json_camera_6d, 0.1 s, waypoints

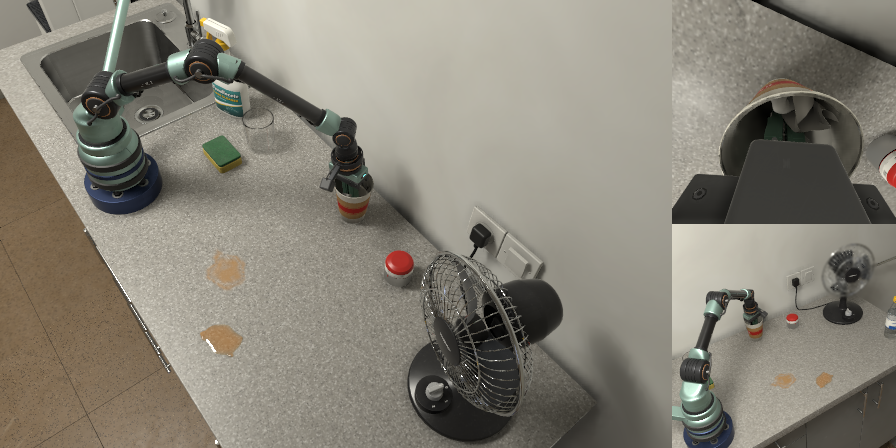R 38 -43 1351, 9 62 78, 79 44 -44, 2. Camera 1081, 1 -61 -79
{"arm": {"position": [0.038, -0.043, 1.351], "rotation": [0.612, -0.653, 0.447, 0.786, 0.439, -0.435], "gripper": 0.002}}

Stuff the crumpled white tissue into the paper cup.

{"arm": {"position": [0.038, -0.043, 1.351], "rotation": [0.611, -0.656, 0.443, 0.786, 0.437, -0.437], "gripper": 0.018}}
